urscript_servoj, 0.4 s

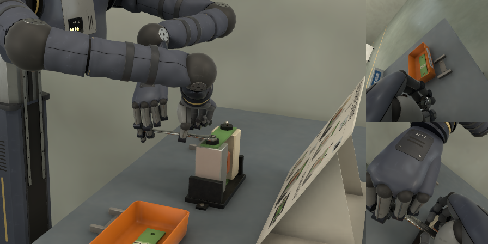R joints 83 37 -94 78 129 -75 -77, 506 -123 138, -15 4 -99, -36 93 9, 10, tips 18 29 107, 18 65 108, 7 44 74, -10 40 66, -22 40 59. L joints 79 8 -92 104 53 -60 32, 428 -150 138, 12 5 -99, -36 93 0, 2, tips 15 -35 125, 24 -57 125, 5 -47 120, -10 -40 66, -22 -39 59. Torso joints 727. Base. Camera 1102 -1196 585, -46 83 -32, 87 50 3
servoj([1.4430, 0.6456, -1.6362, 1.3551, 2.2599, -1.3170, -1.3484]) # right
rq_move(229) # right
set_thumb([0.018, 0.029, 0.107]) # right
set_index([0.018, 0.065, 0.108]) # right
set_middle([0.007, 0.044, 0.074]) # right
set_ring([-0.010, 0.040, 0.066]) # right
set_little([-0.022, 0.040, 0.059]) # right
servoj([1.3728, 0.1475, -1.6034, 1.8196, 0.9246, -1.0535, 0.5528]) # left
rq_move(250) # left
set_thumb([0.015, -0.035, 0.125]) # left
set_index([0.024, -0.057, 0.125]) # left
set_middle([0.005, -0.047, 0.120]) # left
set_ring([-0.010, -0.040, 0.066]) # left
set_little([-0.022, -0.039, 0.059]) # left
set_torso([0.727])
set_base([0.000, 0.000, 0.0000])

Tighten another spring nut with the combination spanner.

servoj([1.4417, 0.6463, -1.6349, 1.3478, 2.2601, -1.3223, -1.3543]) # right
rq_move(231) # right
set_thumb([0.018, 0.030, 0.107]) # right
set_index([0.018, 0.064, 0.108]) # right
set_ring([-0.010, 0.041, 0.065]) # right
servoj([1.3704, 0.1351, -1.6026, 1.8116, 0.9141, -1.0561, 0.5620]) # left
rq_move(238) # left
set_thumb([0.015, -0.036, 0.125]) # left
set_index([0.024, -0.058, 0.125]) # left
set_middle([0.006, -0.057, 0.125]) # left
set_little([-0.021, -0.039, 0.060]) # left
set_base([0.000, 0.000, 0.0001])
